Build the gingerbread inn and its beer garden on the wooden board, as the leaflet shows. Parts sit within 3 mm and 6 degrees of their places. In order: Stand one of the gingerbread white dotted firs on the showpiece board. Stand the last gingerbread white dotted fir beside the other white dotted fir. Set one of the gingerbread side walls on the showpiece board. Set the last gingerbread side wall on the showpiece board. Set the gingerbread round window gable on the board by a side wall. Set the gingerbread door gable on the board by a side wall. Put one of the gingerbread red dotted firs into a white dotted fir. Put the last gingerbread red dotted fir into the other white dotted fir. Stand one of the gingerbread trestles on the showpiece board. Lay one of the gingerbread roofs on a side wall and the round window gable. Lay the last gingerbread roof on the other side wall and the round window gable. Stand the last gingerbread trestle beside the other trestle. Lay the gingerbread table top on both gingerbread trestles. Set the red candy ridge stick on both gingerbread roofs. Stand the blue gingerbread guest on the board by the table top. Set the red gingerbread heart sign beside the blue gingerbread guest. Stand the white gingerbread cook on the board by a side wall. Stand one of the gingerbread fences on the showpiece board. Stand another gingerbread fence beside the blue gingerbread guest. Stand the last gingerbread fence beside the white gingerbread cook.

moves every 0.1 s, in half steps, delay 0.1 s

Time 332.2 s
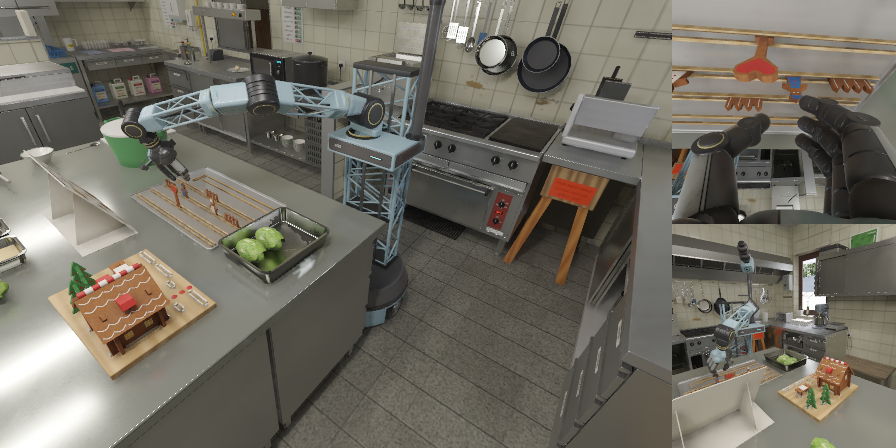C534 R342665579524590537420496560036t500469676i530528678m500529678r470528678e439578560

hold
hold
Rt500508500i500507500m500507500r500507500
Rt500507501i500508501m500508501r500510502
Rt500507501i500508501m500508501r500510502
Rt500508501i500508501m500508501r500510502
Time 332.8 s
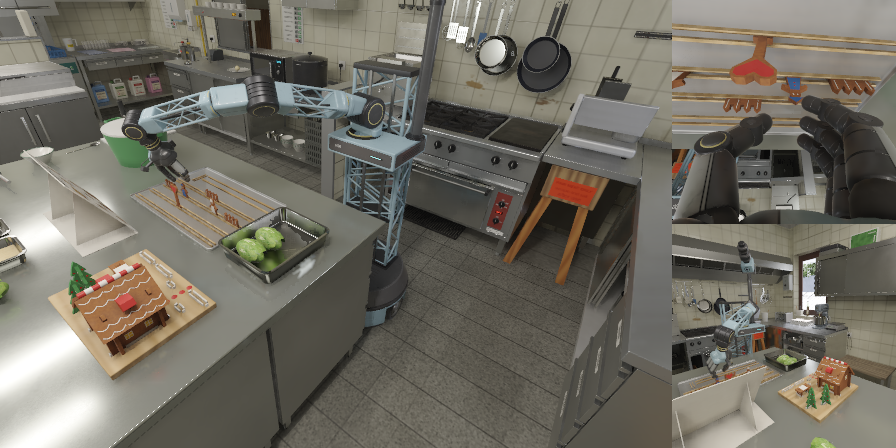C534 R342666579524590538420496560037t500473676i530533678m500533678r470534678e439578561

Rt500509499i500508500m500507500r500510501
Rt500510499i500507500m500507500r500510501
Rt500510498i500507499m500507499r500510500
Ri500507499m500507499r500510500
Ri500507499m500507499r500510500
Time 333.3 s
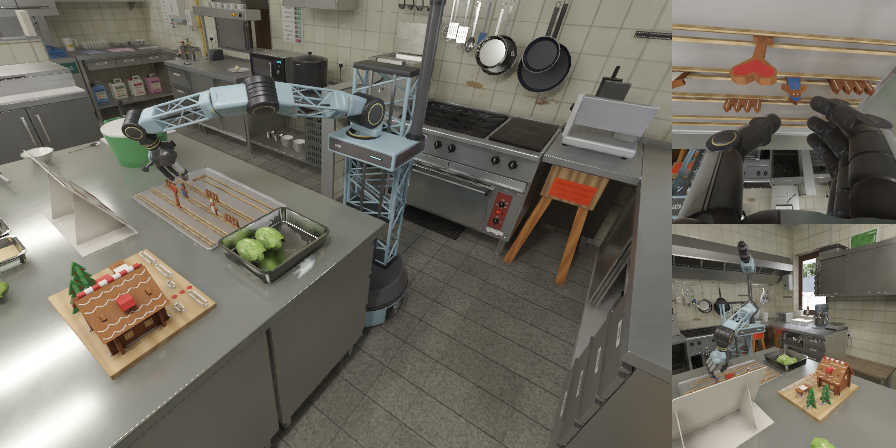C534 R342666579524590538420496560035t500485676i530543679m500544679r470548681e439578561

Ri500505500r500510500
Rr500510499
Rm500501500r500510499
Rr500510499
Rr500510498
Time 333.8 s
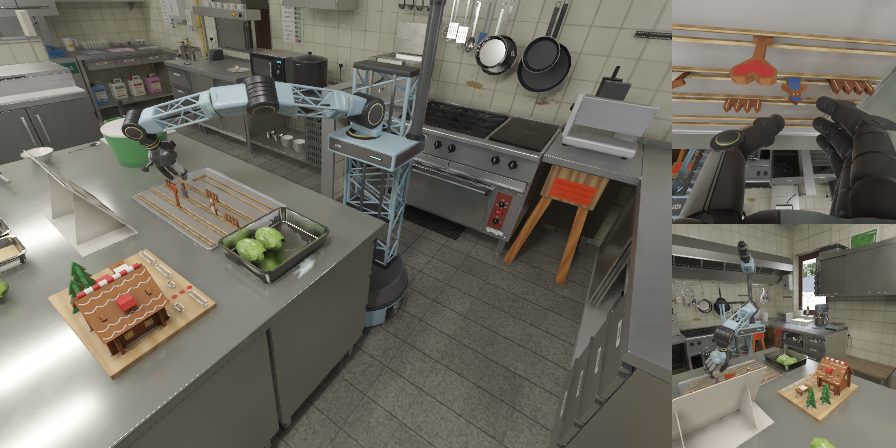C534 R342666579524590538420496560038t500489675i530550678m500550678r470563680e439578561

Rr500510498
Rr500510498
Rr500510498
Rr500510497
Rr500510497
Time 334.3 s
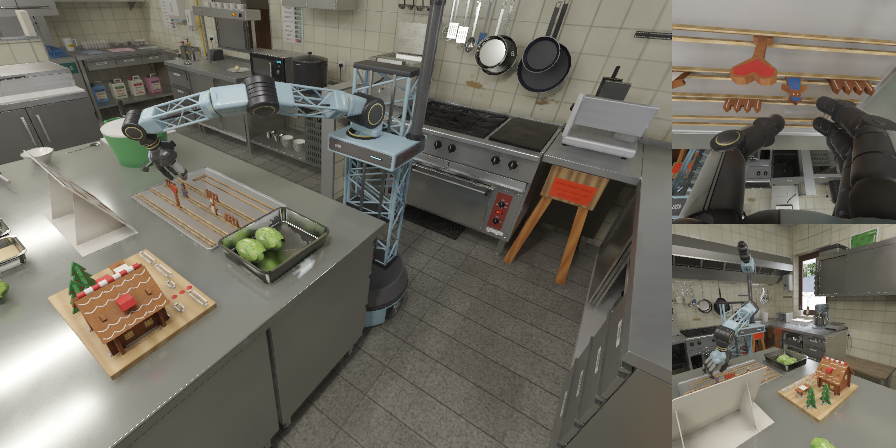C534 R342666579524590538420496560038t500489675i530550678m500551678r470578678e439578561

Rr500510497
hold
Rr500506498
Rr500504499
Rr500504499
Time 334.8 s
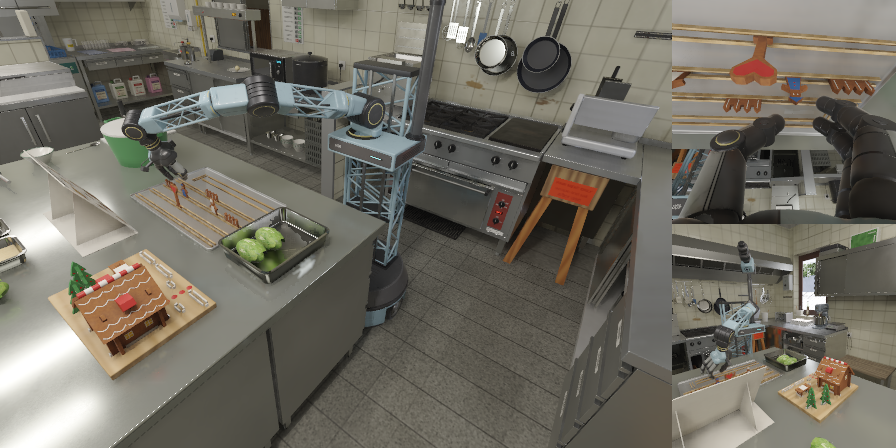C534 R342666579524590538420496560038t500489675i530550678m500551678r470592674e439578561

Rr500503499
Rr500503499
Rr500503499
hold
Rr500502500
Rr500502500
Rr500502499
Rr500503499
Rr500503499
hold
Rr500503499
hold
Rr500503499
Rr500503499
R500506500
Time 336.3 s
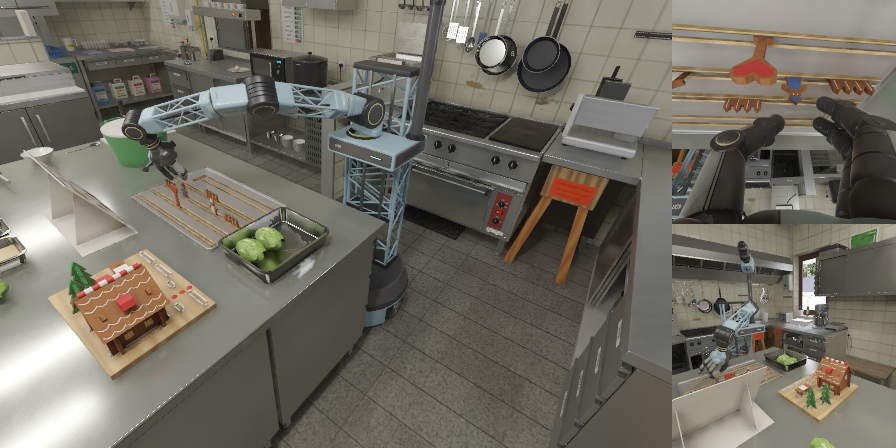C534 R342666579524590538420496560038t500489675i530550678m500551678r470604670e439578561

R500518502502502502500r500503499
R498534502r500503499
R498550500500500500500r500503498
R498554502r500504498
R498550504r500504498
